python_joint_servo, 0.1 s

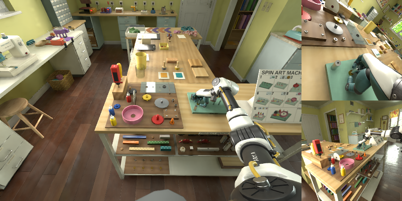R joints 30 47 59 68 -68 -46, 512 -558 16, 6 3 -100, 94 34 6, 16, tips 17 25 107, 17 69 108, 6 43 74, -10 40 66, -22 39 60. Torso joints 390. Base. Head -23 42. Camera 75 -38 617, 67 -28 -69, -39 -92 0
arm.servo_j([0.531, 0.827, 1.037, 1.195, -1.178, -0.804])
arm.gripper.move(0.016)
arm.move_thumb(0.017, 0.025, 0.107)
arm.move_index(0.017, 0.069, 0.108)
arm.move_middle(0.006, 0.043, 0.074)
arm.move_ring(-0.010, 0.040, 0.066)
arm.move_little(-0.022, 0.039, 0.060)
torso.move(0.390)
base.move(0.000, 0.000, 0.000)
head.move(-0.399, 0.740)

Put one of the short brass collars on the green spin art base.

arm.servo_j([0.518, 0.871, 1.131, 1.210, -1.220, -0.722])
arm.gripper.move(0.015)
arm.move_thumb(0.017, 0.026, 0.106)
arm.move_index(0.017, 0.068, 0.107)
arm.move_little(-0.021, 0.039, 0.059)
